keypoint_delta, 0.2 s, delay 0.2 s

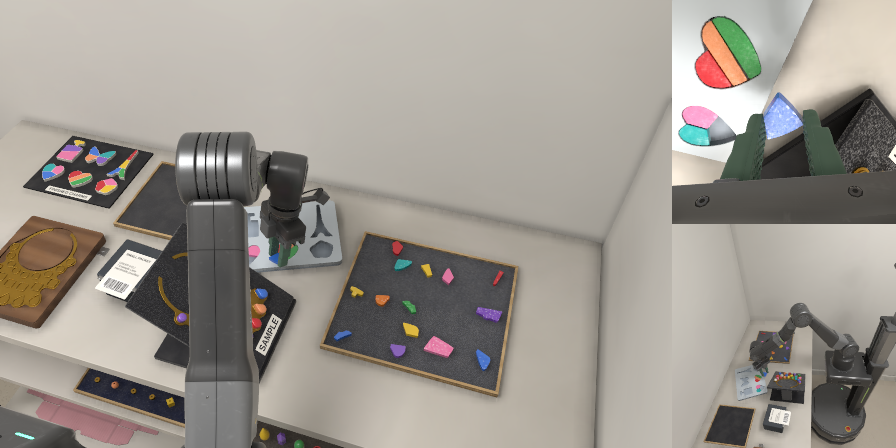R -143 1019 860, -17 98 -12, 56 -1 -83, 29. Base. Camera 1084, -1 73 68, 100 2 0

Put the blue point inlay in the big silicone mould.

R427522527503499510485501510 B500500500
